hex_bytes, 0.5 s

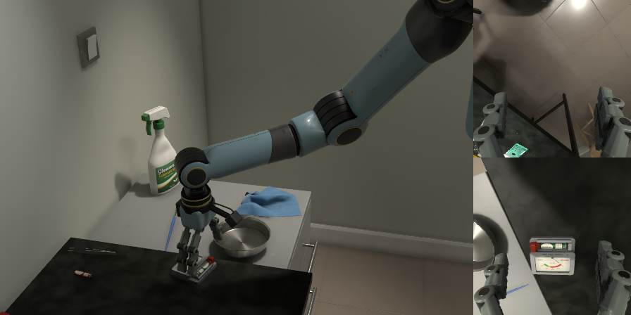R -102 804 1047, 3 100 5, -50 6 -86, 104. L 205 650 358, 0 100 0, 49 0 -87, 104. Camera 862, -2 47 88, 100 4 0

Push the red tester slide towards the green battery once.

7D97FE8F580180281D196800800800800800800000
